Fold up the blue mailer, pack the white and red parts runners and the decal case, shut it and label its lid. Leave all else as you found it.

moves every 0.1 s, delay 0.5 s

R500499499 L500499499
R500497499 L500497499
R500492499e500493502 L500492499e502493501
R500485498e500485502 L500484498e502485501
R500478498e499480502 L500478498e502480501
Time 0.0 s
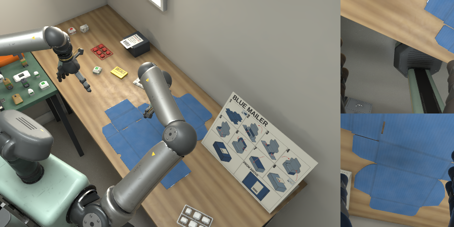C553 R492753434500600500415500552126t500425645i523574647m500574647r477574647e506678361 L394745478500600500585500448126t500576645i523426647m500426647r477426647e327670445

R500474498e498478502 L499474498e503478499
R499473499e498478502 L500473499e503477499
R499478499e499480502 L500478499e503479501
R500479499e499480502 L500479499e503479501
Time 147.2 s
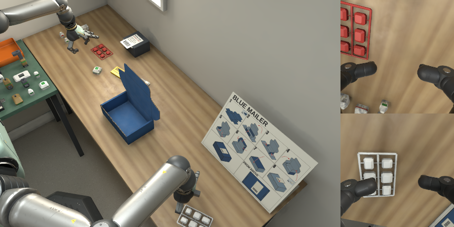C553 R511771356505599513535486593047t500467629i523602629m500532630r477603629e460681293 L380772570509599510434514426046t500533629i523398630m500469631r477397629e319687511

hold
hold
hold
hold
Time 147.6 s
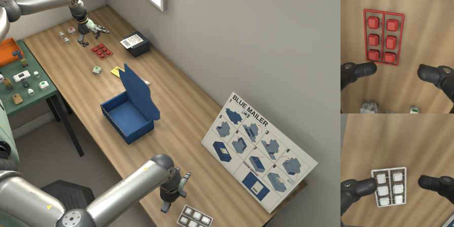C553 R501771356507599513543486589047t500467629i523602629m500532630r477603629e443681299 L392772582510599509427514433046t500533629i523398630m500469631r477397629e326687530

hold
hold
hold
hold
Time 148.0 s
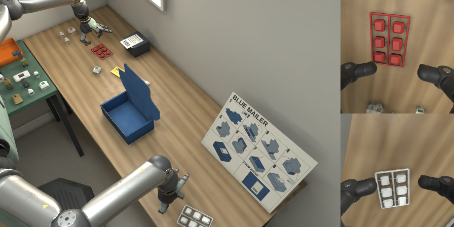C553 R500771355507599513545485588047t500467629i523602629m500532630r477603629e440682300 L394771582510599509426514434046t500533629i523398630m500469631r477397629e327687534

R511510486 L499515499
R522521472e505516503 L500532499
R527526467e507519506 L500538499
R528525467e508519509 L501534499
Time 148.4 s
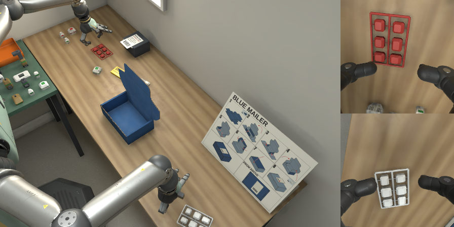C553 R500771356507599513545486588047t500467629i523602629m500532630r477603629e440681300 L393772583510599509426514434046t500533629i523398630m500469631r477397629e327687533

R526523468 L499520499
R522520472
R513512482 L498499499
R503503494
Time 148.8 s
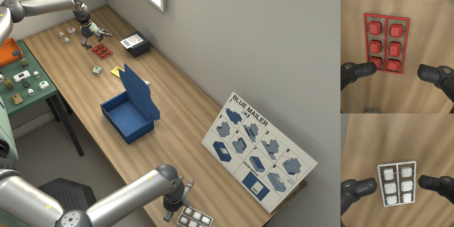C553 R506777348506599513545486588047t500467629i523603629m500532630r477603629e441684300 L394781583510599509426514434046t500533629i523398630m500469631r477397629e328691534

R500499499499501499500
R499499500
hold
hold
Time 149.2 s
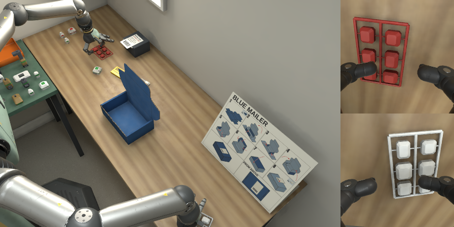C553 R517787335506599513545486588047t500467629i523603629m500532630r477603629e444691304 L394788583510599509426514434046t500533629i523398630m500469631r477397629e329695534

hold
R504508503 L495509507
R509517506501501501500 L492519514501501500500
R508521506 L493522513
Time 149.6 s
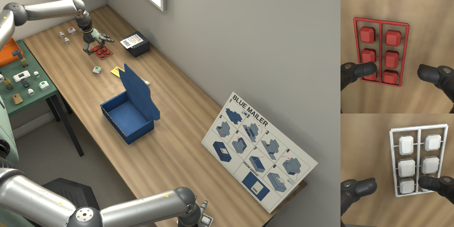C553 R518787335507599512545486588047t500467629i523603629m500532630r477603629e445692305 L394788582510599509426514434046t500533629i523398630m500469631r477397629e329695534

R504519503 L497519507
R500517500 L497517502
R499514499 L498514500
R499508499 L498508499
Lt500501502
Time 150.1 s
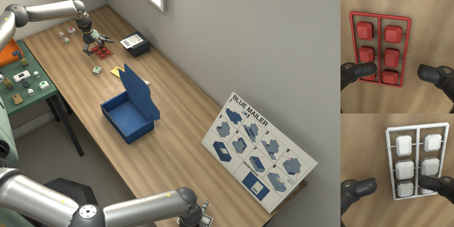C553 R520791336506599513546486588047t500467629i523603629m500532630r477603629e447694309 L392792586510599510426514434046t500533629i523398630m500469631r477397629e330697534

Rt500498502 L500504500500500500500
Rt500497503 L500504500t500502503
Rm500500501 Lt500503503
Lt500503504
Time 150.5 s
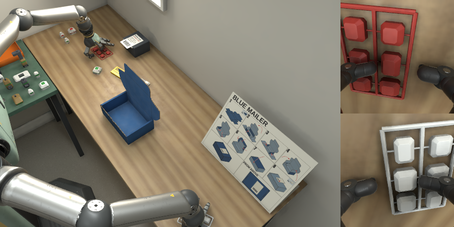C553 R521798337506599513546486588047t500468628i523603629m500532630r477603629e448698312 L391800588510599510426514434046t500532627i523398630m500469631r477397629e333701533

R499503500t500502503m500498501 L500503500t500499503m500502500
Rt500505502m500495500 Lt500495502m500505500
Rm500498500
Rt500505501m500501500 L500503500t500495501m500505500
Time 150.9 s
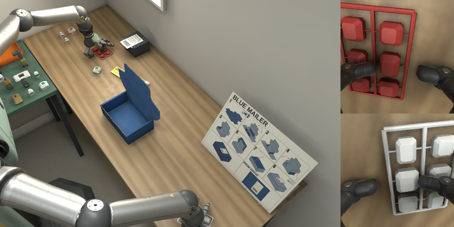C553 R521799337506599513546486588046t500468627i523603629m500532630r477603629e448699313 L391800587510599509426514434045t500532627i523398630m500469631r477397629e334702533

Rm500502500 Lm500505500
Rt500503501 Lm500505500
Lt500498501m500505500
R500503502 Lt500497501m500505500
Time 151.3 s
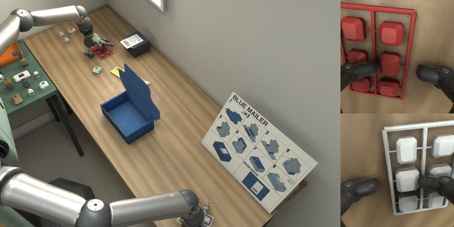C553 R521798336506599512546486588044t500469628i523603629m500531631r477603629e448699313 L391800587510599509426513434043t500531628i523398630m500470631r477397629e334702533

Rt500502501 Lm500501500
Lt500497501m500499500
Rt500498501m500498500r500499501 Lt500500501m500504499r500501501
Rt500500501i500497503m500495499r500497503 Lt500497499i500502501m500511495r500505504
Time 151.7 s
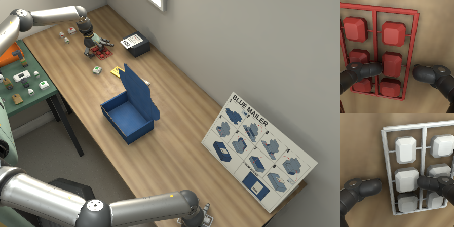C553 R521799336506599513546486588040t500473628i523603629m500531630r477603629e448699313 L391800587510599509426514434033t500527628i523398630m500476631r477397629e334702533

Ri500496503r500494505 Lt500493498i500505504m500517492r500506505
Rt500501500i500495504m500495499r500495504 Lt500492497i500508506m500516492r500506505
Rt500502500i500495504 Lt500490497i500506505m500517492r500506505
Rm500497500r500497503 Li500504503r500506505
Ri500497503m500497500r500497502 Lr500507505
